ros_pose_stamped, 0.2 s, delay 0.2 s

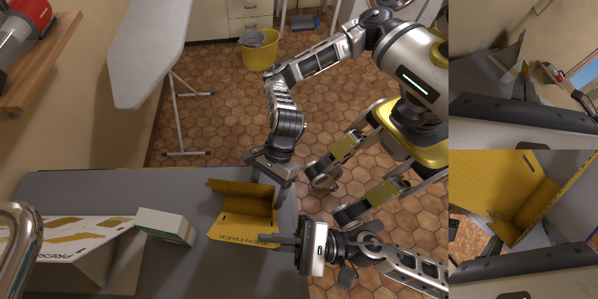R 527 56 944, 38 34 -86, 37 -91 -19, 76. L 591 172 1024, 90 -42 15, -42 -71 56, 2. Base. Camera 649 262 1552, -10 -53 -84, -93 36 -11
right_pose: {position: {x: 0.5270, y: 0.0559, z: 0.9439}, orientation: {x: -0.950, y: -0.164, z: -0.225, w: 0.140}}
right_gripper: {position: 0.0757}
left_pose: {position: {x: 0.5907, y: 0.1719, z: 1.0236}, orientation: {x: 0.650, y: 0.056, z: 0.657, w: 0.377}}
left_gripper: {position: 0.0016}
base: {forward: 0.0000, left: 0.0000, turn_left: 0.000}

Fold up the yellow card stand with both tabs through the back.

right_pose: {position: {x: 0.5276, y: 0.0570, z: 0.9439}, orientation: {x: -0.949, y: -0.169, z: -0.224, w: 0.141}}
right_gripper: {position: 0.0753}
left_pose: {position: {x: 0.5827, y: 0.1584, z: 1.0303}, orientation: {x: 0.651, y: 0.013, z: 0.676, w: 0.347}}
left_gripper: {position: 0.0000}
base: {forward: -0.0001, left: 0.0000, turn_left: -0.001}
